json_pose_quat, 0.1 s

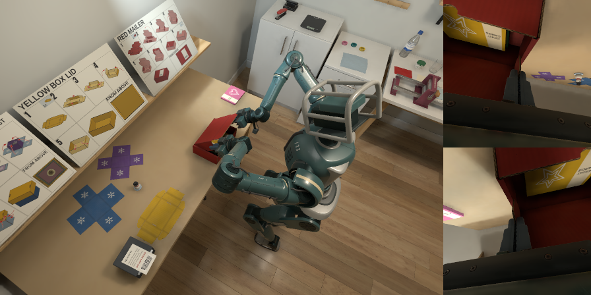R 487 -83 930, 75 1 -66, 0 100 1, 2. L 484 121 929, 75 1 -66, -1 100 1, 2. Base. Camera 172 724 1957, 22 -51 -83, -88 -48 6
{"right": {"position": [0.487, -0.083, 0.930], "rotation": [0.414, 0.001, 0.910, 0.004], "gripper": 0.002}, "left": {"position": [0.484, 0.121, 0.929], "rotation": [0.411, -0.004, 0.912, 0.005], "gripper": 0.002}, "base": [0.000, 0.000, 0.000]}

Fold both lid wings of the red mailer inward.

{"right": {"position": [0.490, -0.083, 0.930], "rotation": [0.416, 0.001, 0.909, -0.005], "gripper": 0.000}, "left": {"position": [0.484, 0.119, 0.931], "rotation": [0.409, 0.000, 0.913, 0.000], "gripper": 0.000}}
